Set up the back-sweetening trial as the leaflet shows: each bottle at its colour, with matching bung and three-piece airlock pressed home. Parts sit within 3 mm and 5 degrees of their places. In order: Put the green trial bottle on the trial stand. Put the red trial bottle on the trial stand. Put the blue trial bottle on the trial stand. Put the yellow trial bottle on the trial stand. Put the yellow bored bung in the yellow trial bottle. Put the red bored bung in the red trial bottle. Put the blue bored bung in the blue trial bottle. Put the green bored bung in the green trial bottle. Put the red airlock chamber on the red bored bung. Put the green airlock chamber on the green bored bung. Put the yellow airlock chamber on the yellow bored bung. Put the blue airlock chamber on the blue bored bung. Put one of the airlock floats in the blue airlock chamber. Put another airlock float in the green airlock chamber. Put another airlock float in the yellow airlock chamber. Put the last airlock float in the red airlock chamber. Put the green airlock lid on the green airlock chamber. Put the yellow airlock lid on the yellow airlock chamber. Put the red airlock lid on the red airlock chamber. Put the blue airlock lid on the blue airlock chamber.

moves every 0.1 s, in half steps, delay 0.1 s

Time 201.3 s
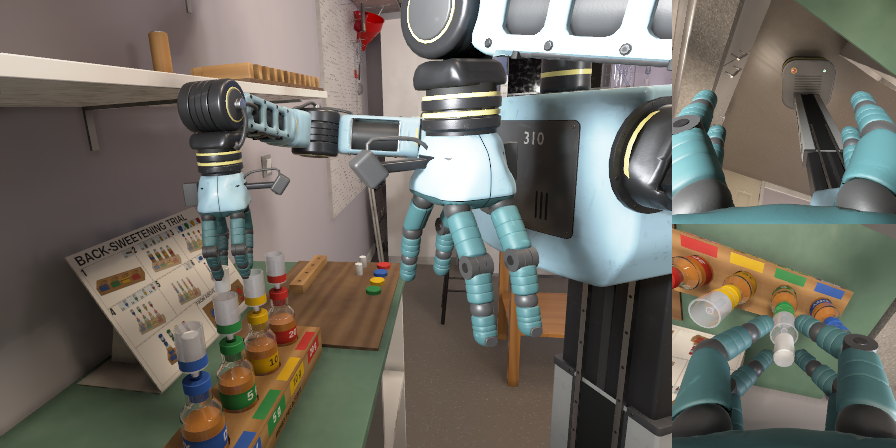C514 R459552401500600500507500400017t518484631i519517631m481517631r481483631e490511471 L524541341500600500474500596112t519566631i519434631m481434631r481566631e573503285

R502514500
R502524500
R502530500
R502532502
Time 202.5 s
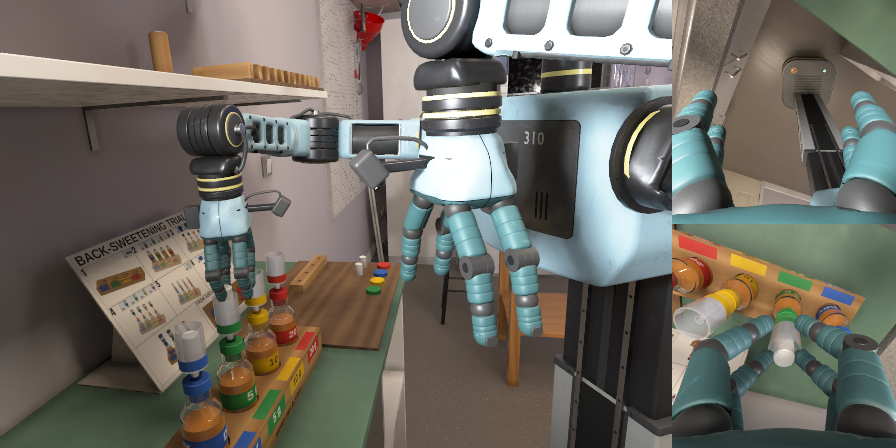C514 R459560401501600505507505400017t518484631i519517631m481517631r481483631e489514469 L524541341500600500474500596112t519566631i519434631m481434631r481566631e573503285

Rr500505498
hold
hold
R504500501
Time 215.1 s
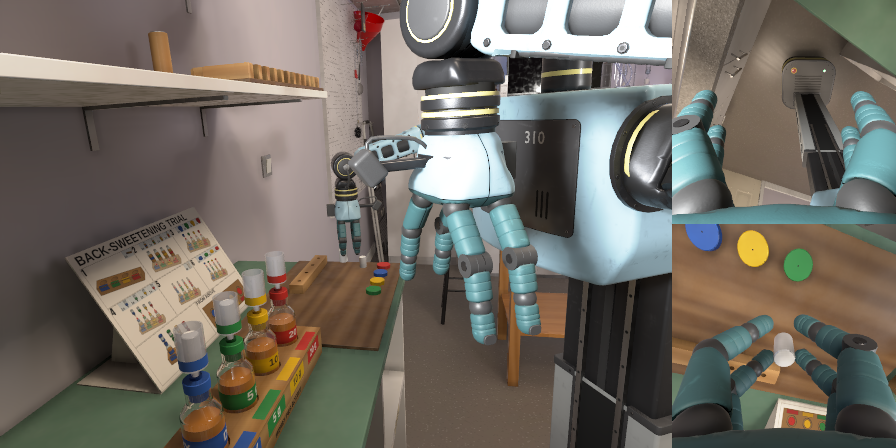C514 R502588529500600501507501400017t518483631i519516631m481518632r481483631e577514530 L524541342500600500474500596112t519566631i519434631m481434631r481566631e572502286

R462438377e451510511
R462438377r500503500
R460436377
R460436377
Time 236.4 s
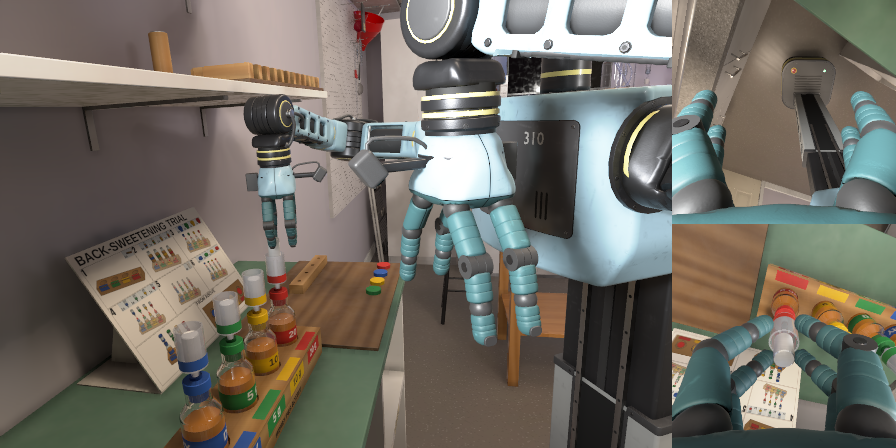C514 R471557448501600502507502400017t518483631i519517631m481517631r481483631e508518512 L524541342500600500474500596112t519566631i519434631m481434631r481566631e573502285

R502520502
R502512500
Rm500496499
hold
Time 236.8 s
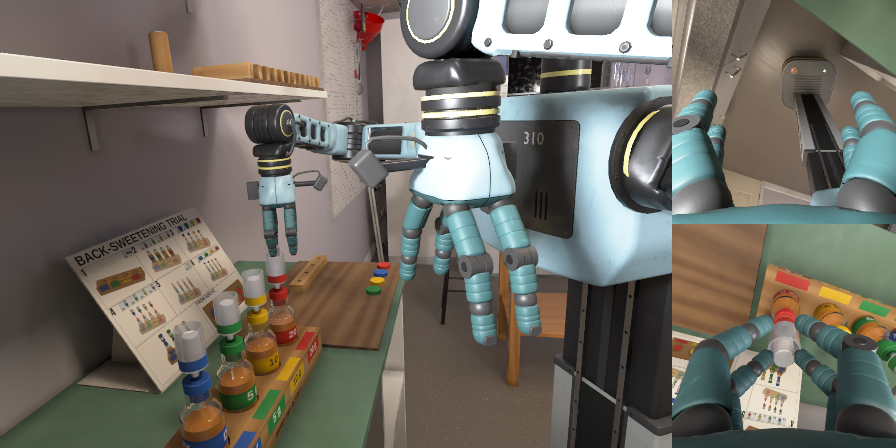C514 R471560448501600502507502400017t518483631i519517631m481517631r481483631e508519512 L524541342500600500474500596112t519566631i519434631m481434631r481566631e573502285

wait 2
R504498501
Rt500494500i500506500m500502499r500498500
Rt500484500i500516500m500515499r500486500
R504500499t500485500m500518499r500483500
Rm500514500
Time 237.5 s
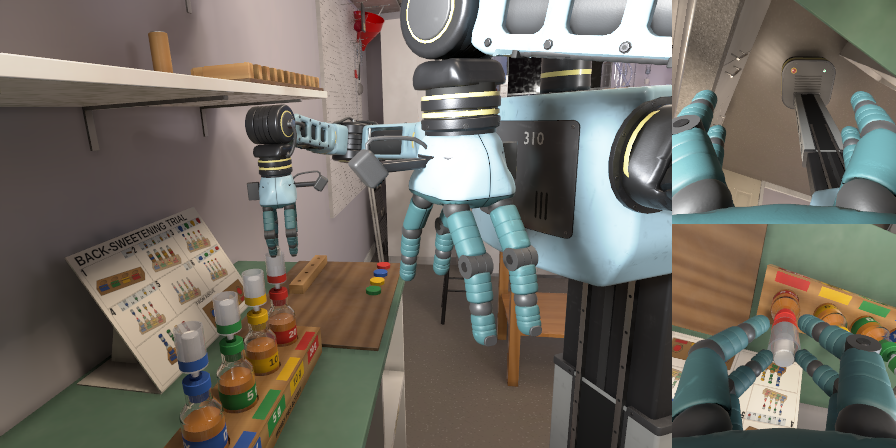C514 R471560448501600502507502400030t518477631i519523632m481520631r481480631e509520512 L524541342500600500474500596112t519566631i519434631m481434631r481566631e573502285

Rm500506500r500494500
hold
hold
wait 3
R502488502
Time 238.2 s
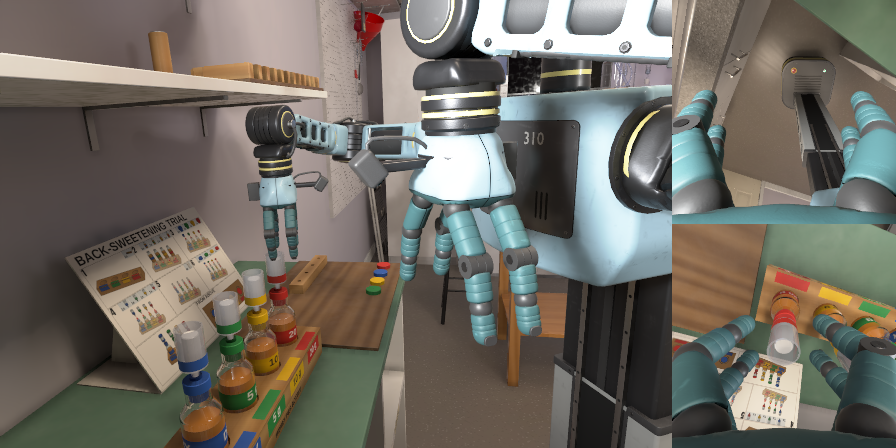C514 R471560448501600502507502400050t518467631i519533632m481533631r481467631e509520512 L524541342500600500474500596112t519566631i519434631m481434631r481566631e573502285

R505476503
R511462516
R523458536t500504500i500496500m500496501r500504500
R539468566498504500500t500508499i500487498m500488499r500512498
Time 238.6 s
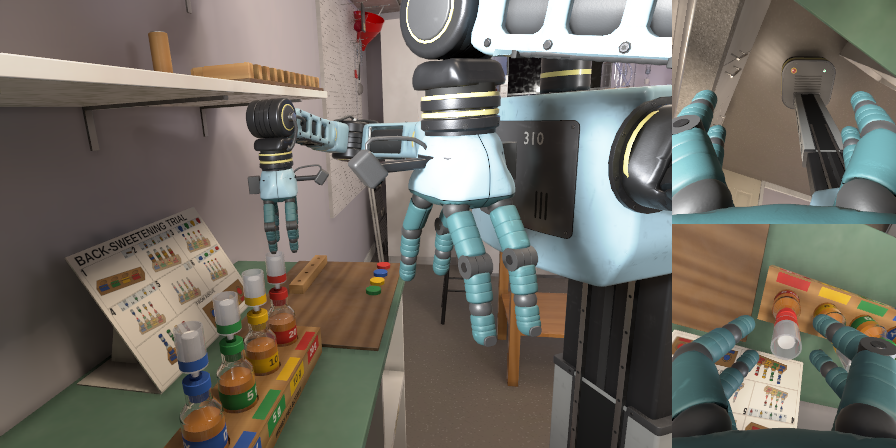C514 R472557449501600502507502400049t518467631i519533632m481533631r481467631e509519512 L523541341500600500474500596112t519566631i519434631m481434631r481566631e573502285

R554490589500506500500t500503500i500497499m500497500r500503500
R563520604500510500500t500510498i500485496m500485497r500515497
R566546608500512500500t500498501i500503501m500503501r500497501
R563568604500514498500m500504501
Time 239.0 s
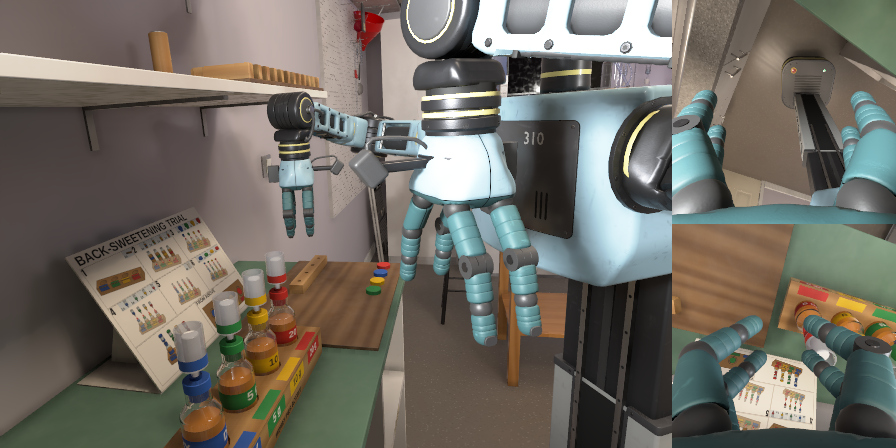C514 R480556463500600501503501400030t518476630i519522630m481522630r481478630e521518522 L524541342500600500474500596112t519566631i519434631m481434631r481566631e573502285

R562580600500514498500t500495501
R559586596500516498500i500504500
R559588595500516500500
R559586595500518500500e616480512
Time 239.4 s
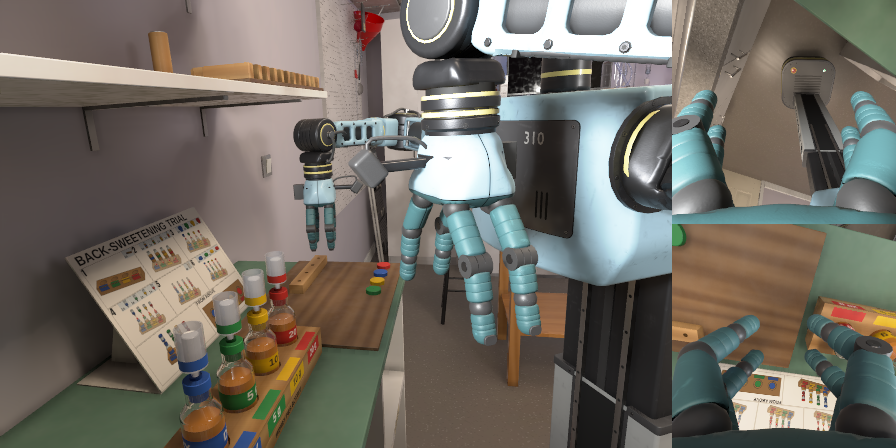C514 R489569480500600500494500400041t518471631i519528631m481528631r481471631e543516531 L524541342500600500474500596112t519566631i519434631m481434631r481566631e573502286

R559586596500520500500e613480505
R559582596500520500500
R562582598500518500500
R562580598500514502500
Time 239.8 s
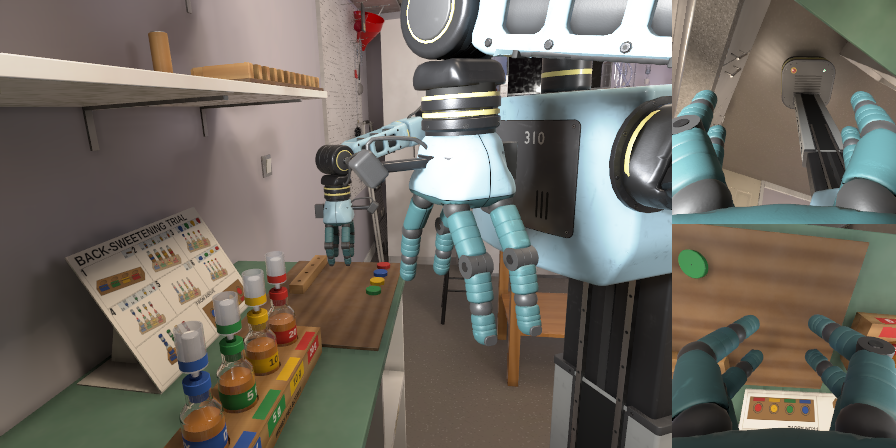C514 R499584495500600500484500401042t518471631i519529631m481529631r481471631e562512533 L524541342500600500474500596112t519566631i519434631m481434631r481566631e573502285

R560582598500512502500
R560582598e550484486
R560582598502506500500e541490490
R556578591e527496493
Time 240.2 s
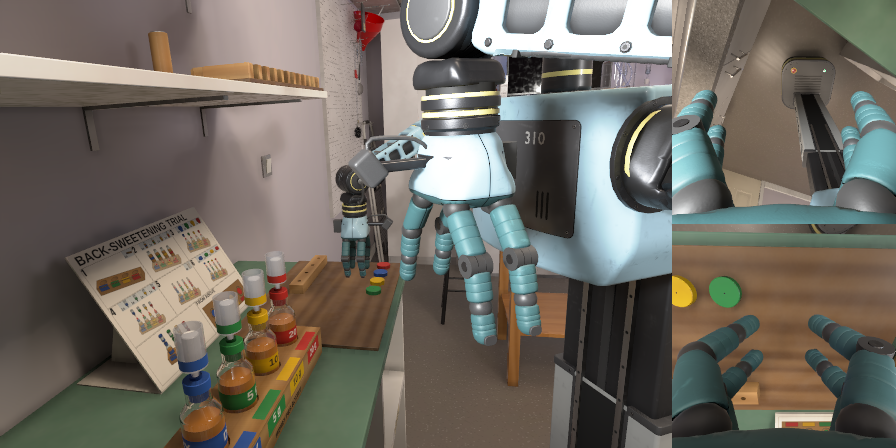C514 R508597511500600499478499403042t518471631i519529631m481529631r481471631e573508530 L524541342500600500474500596112t519566631i519434631m481434631r481566631e572502286

R550570582e515502495
R543558567
R535544552
R523528534
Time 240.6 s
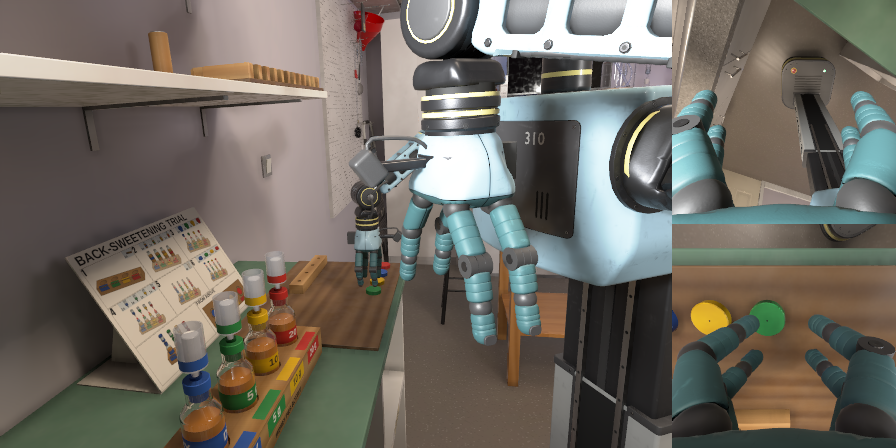C514 R516609524500600499477499403042t518471631i519529631m481529631r481471631e577508529 L524541342500600500474500596112t519566631i519434631m481434631r481566631e573502286

hold
hold
hold
hold
hold
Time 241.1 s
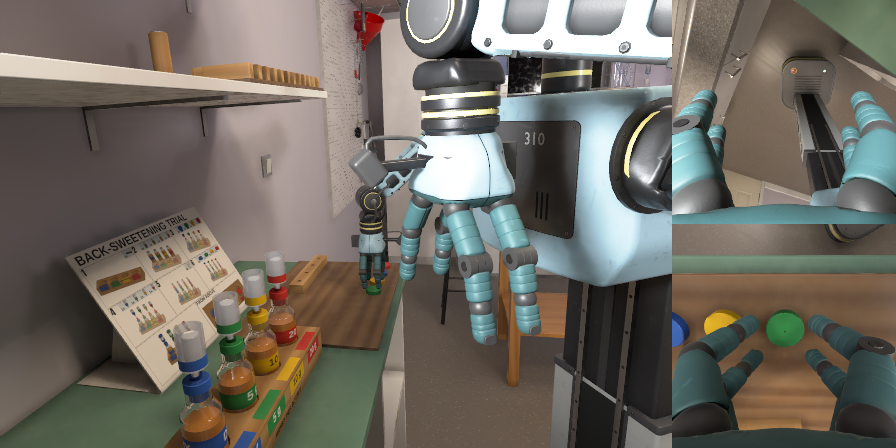C514 R518612528500600500477500403042t518471631i519529631m481529631r481471631e577508529 L524541342500600500474500596112t519566631i519434631m481434631r481566631e572502286

hold
R502498498
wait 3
R502516498
R502530500
R502536500
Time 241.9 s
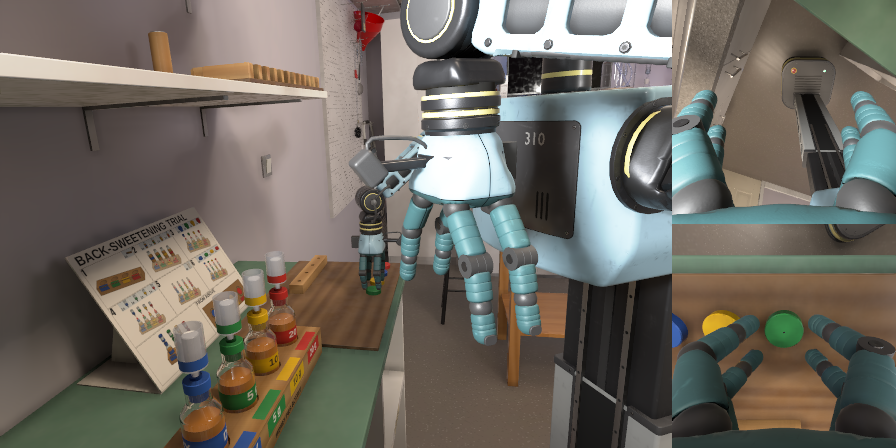C514 R518613527500600500477500403042t518471631i519529631m481529631r481471631e577508530 L524541342500600500474500596112t519566631i519434631m481434631r481566631e572502286

R500530500
R502518500
R502508500
hold
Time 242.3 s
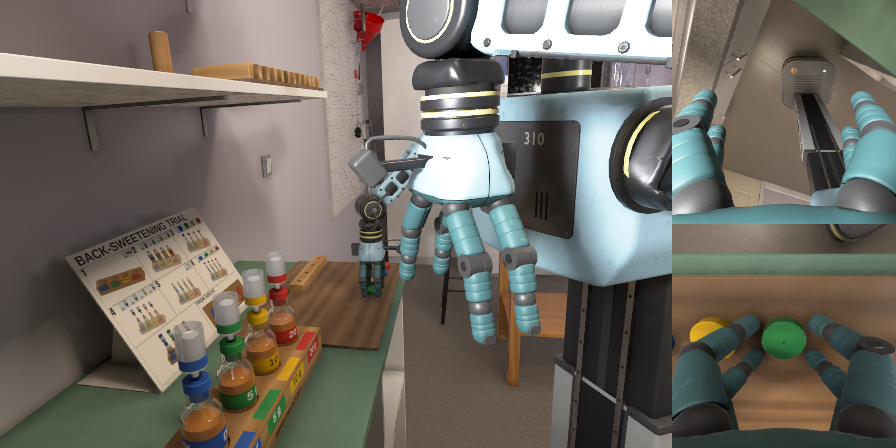C514 R517617528500600500477500403041t518471631i519529631m481529631r481471631e573510531 L523541342500600500474500596112t519566631i519434631m481434631r481566631e572502286

Rt500506500i500495500m500494500r500506500
Rt500512500i500488500m500488500r500512500
Rt500512500m500488500r500512500
Rt500511500i500488500m500488500r500511500
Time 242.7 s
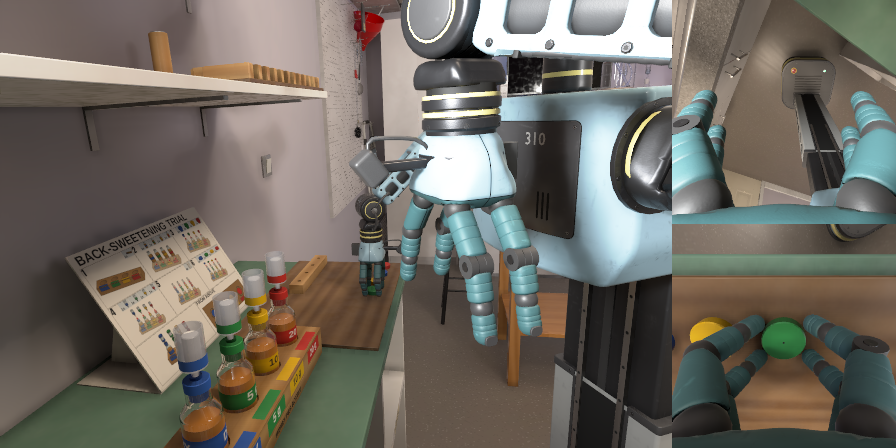C514 R517617528500600500477500403028t518478631i519522631m481523631r481478631e573510531 L524541342500600500474500596112t519566631i519434631m481434631r481566631e572502286

Rt500503498i500495498m500494498r500506498
Rt500507497i500489496m500488495r500512495
Rt500510495i500483493m500482492r500518492
Ri500484493m500483493
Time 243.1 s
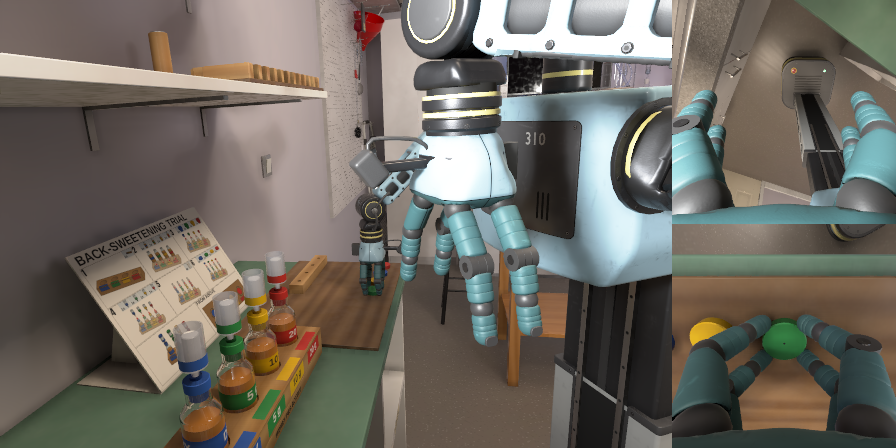C514 R517617528500600500477500403021t519482631i519519631m481520631r481481631e573510531 L524541342500600500474500596112t519566631i519434631m481434631r481566631e572502286

Ri500485494m500484494r500516494
hold
Rt499508497
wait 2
R502490500
R499478496
R492458477
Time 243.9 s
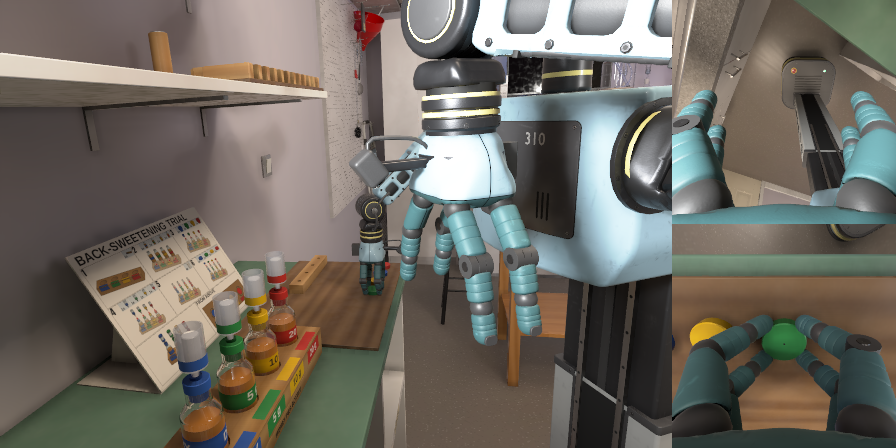C514 R517617528500600500477500403018t519483630i519518630m481519631r481481631e573510531 L524541342500600500474500596112t519566631i519434631m481434631r481566631e572502286

R481444453e511494496
R469432424e506496499
R459426404e494502503
R452422391500498502500e479506506
